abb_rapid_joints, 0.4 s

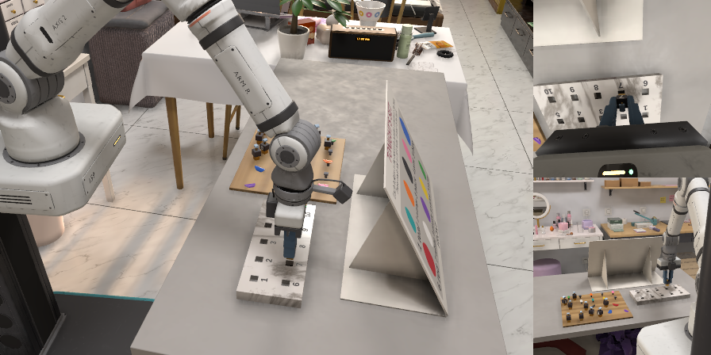R joints 17 46 97 0 37 168, 600 -170 69, 1 0 -100, -9 -100 0, 18. Torso joints 543. Base. Camera 606 -848 699, -6 82 -57, 100 9 1
MoveAbsJ [17.5,45.6,97.4,0.0,36.6,167.6], vmax, fine, tool0;
g_MoveTo 18.0;
Set_torso [542.6];
Set_base [0.0,0.0,0.0];

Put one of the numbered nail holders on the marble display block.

MoveAbsJ [17.3,46.4,97.3,0.1,36.0,167.6], vmax, fine, tool0;
g_MoveTo 13.3;
Set_base [-0.1,0.0,0.0];
